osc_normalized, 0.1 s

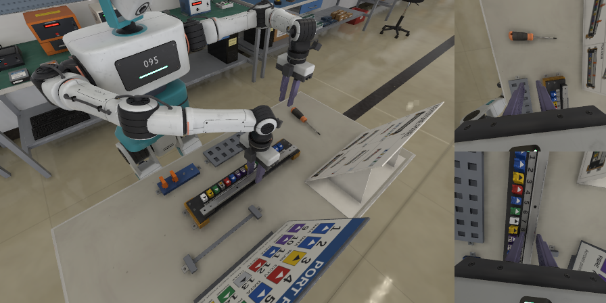R 523 88 68, 0 0 -100, 99 -12 0, 32. L 421 392 182, 0 0 -100, 99 -12 0, 32. Base. Camera 750 -260 679, -47 45 -76, 70 71 -1

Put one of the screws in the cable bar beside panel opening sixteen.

[0.001, 0.000, 0.062, 0.000, 0.000, 0.000, 0.50, 0.000, 0.000, 0.000, 0.000, 0.000, 0.000, 0.50, 0.000, 0.000, 0.000]
